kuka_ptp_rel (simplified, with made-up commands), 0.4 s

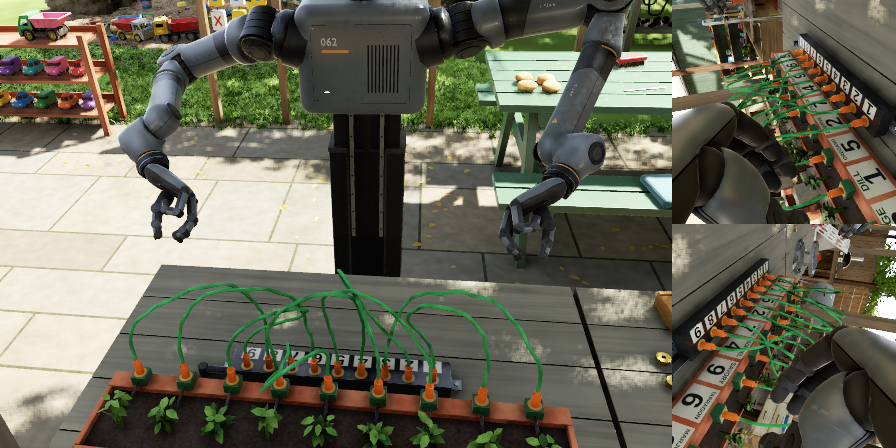R joints -37 62 21 132 99 -35 -107, 467 -357 254, 83 -7 -56, 8 100 0, 26, tips 17 26 124, 25 68 125, 6 68 124, -13 40 67. L joints -51 103 9 127 49 16 -45, 487 328 251, 83 2 -56, -2 100 0, 27, tips 17 -25 124, 25 -68 125, 6 -68 125, -13 -40 67. Torso joints 755. Base. Camera 1343 85 879, -82 -10 -56, -10 99 -4

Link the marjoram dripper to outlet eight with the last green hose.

R: PTP_REL {A1 -0.39, A2 -0.07, A3 0.30, A4 0.42, A5 -0.17, A6 0.07, A7 0.17}
R: GRIP(25.5)
L: PTP_REL {A1 -1.00, A2 -0.36, A3 0.83, A4 -0.10, A5 -1.02, A6 0.16, A7 0.68}
